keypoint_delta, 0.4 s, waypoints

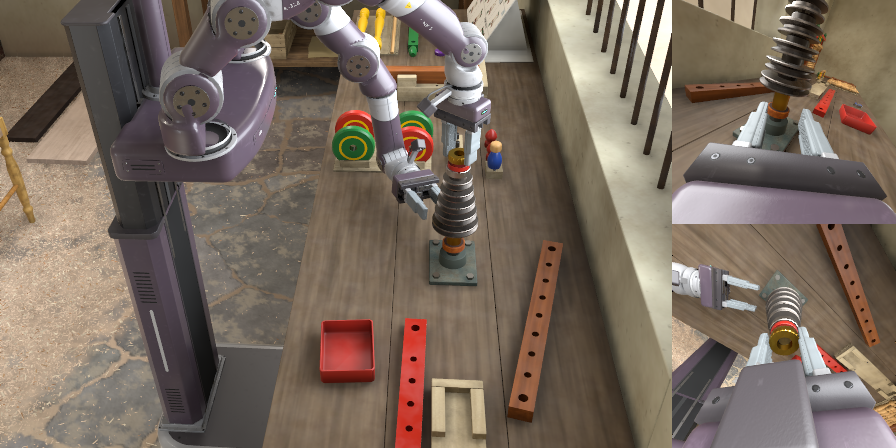R 203 786 1234, 1 100 1, 71 0 -70, 40. L 169 977 1312, 35 0 -94, -93 -8 -35, 45. Base. Camera 1869, -3 61 79, 100 5 0

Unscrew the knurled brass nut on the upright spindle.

R498500499491500449506499546 L499500500 B500500500
